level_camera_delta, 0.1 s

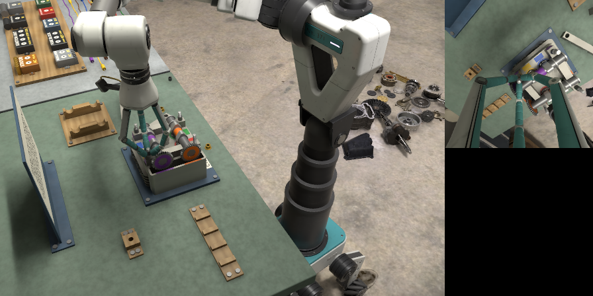R -173 658 709, 0 100 0, 70 0 72, 8, tips 0 -9 199, 9 5 199, -9 6 199. Camera 777, 0 68 74, 100 0 0

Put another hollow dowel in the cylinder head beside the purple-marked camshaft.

R500500500500500500492t500504499i493497497m506497497
